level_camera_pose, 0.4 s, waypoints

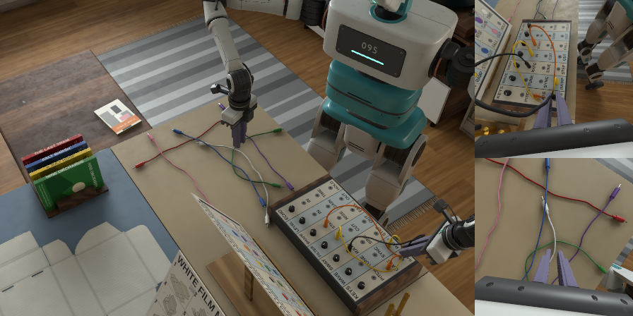R 7 1266 1205, 0 100 0, 60 0 80, 17. L 455 1223 760, -38 87 33, 67 1 75, 11. Base. Camera 1325, 0 75 67, 100 0 0
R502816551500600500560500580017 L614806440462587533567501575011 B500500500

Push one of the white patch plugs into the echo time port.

L614807440462587533567501575000
